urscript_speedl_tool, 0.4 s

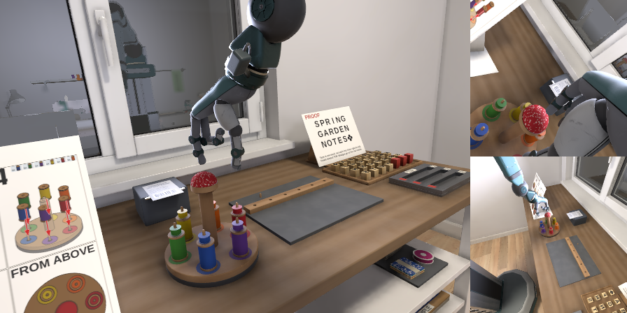R -40 122 450, 0 100 0, -82 0 58, 38, tips 15 10 125, 15 83 125, 6 43 74. Base. Camera 323, -2 26 97, 100 9 0

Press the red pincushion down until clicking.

speedl(in_tool([-0.007, -0.136, -0.071, 0.00, 0.00, 0.00]), a=5)
rq_move(153)
set_thumb([0.000, 0.000, 0.000])
set_index([0.000, 0.000, 0.000])
set_middle([0.000, 0.000, 0.000])
set_base([0.000, 0.000, 0.000])
